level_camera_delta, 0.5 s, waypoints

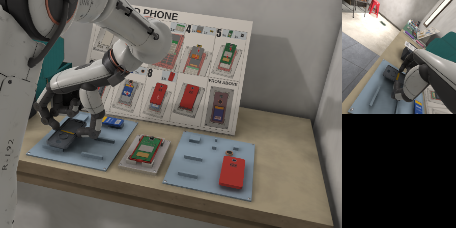R -190 463 839, -11 99 3, -97 -12 23, 24, tips 23 34 155, 24 96 157, 9 63 94, -14 59 84, -31 58 76. Base. Camera 486, 4 42 91, 100 -10 0

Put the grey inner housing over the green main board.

R530457494498550502485t500504499i501496499m500500500r500500500l501500500 B500500500
